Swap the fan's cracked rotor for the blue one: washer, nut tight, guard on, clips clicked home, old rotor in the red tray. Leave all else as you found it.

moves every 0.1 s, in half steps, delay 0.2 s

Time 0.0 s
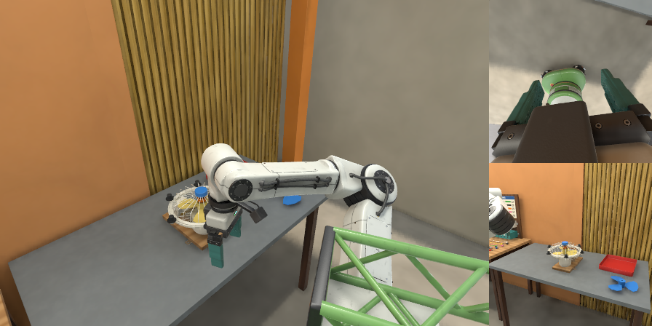C529 R488630377500600500536500593094e571593387

hold
R500496500
R500486500e500486500
R500472500e500472500
R500460500e500460500
R500452500e498456499
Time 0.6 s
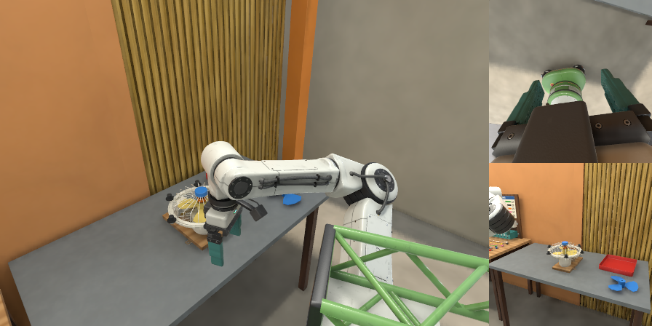C529 R488627377500600500536500593094e571590387

R501448498e498454499
R501450498e498454499
R500454500e500456500
R500458500e500458500
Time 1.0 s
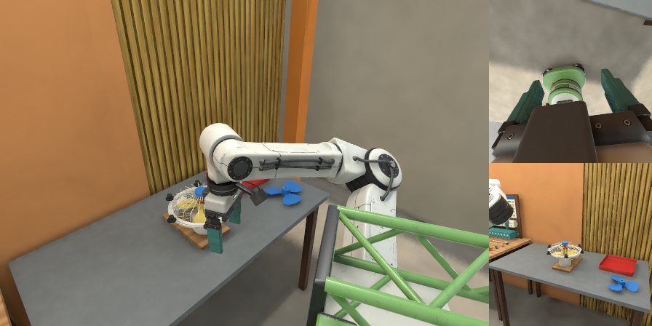C529 R488617377500600500536500593094e570581386

R500460500e500458500
R500460500e500458500
R500460500e500460500
R500460500e500462500
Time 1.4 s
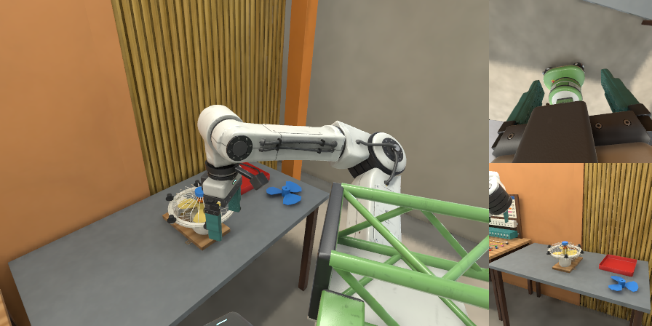C529 R488608377500600500536500593094e570572386

R500462500e500462500
R500460500e500462500
R500462500e502462501
R501464498e502462501
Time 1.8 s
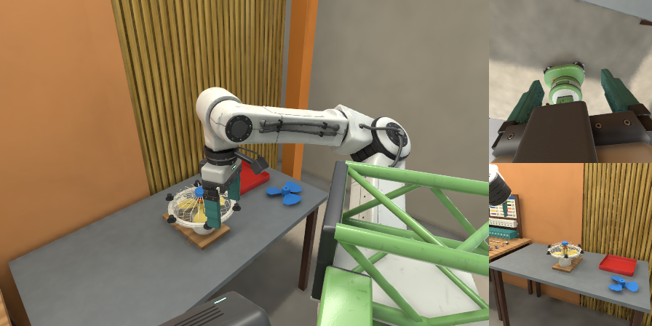C529 R488599377500600500536500593094e570563386

R501474498e504466502
R500486500e501480503
hold
R500498500
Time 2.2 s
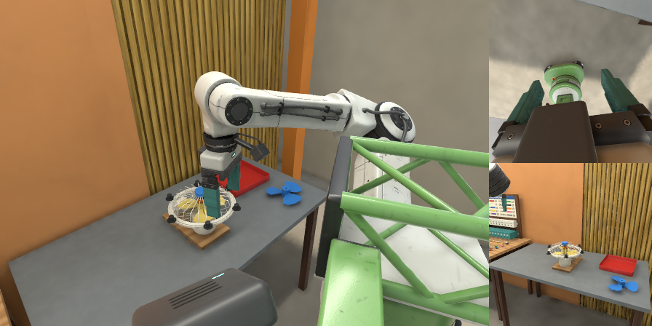C529 R488594377500600500536500593094e571557387

hold
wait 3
R502498501
R504498505
R510498508499500502500
